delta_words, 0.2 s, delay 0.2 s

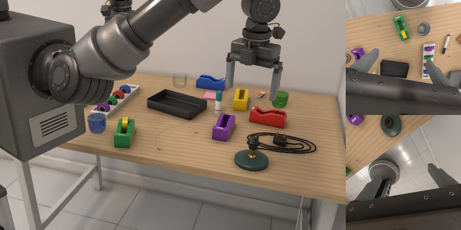R 200 352 847, 0 100 0, 79 0 -62, 110. L -159 334 1153, 0 100 0, -79 0 62, 110. Base. Camera 659, 0 45 89, 100 -1 0

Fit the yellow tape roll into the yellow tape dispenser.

R right 0 L left 1 down 42 away 3 tipnear 3 ccw 7 tipleft 1 close 40 B500500500
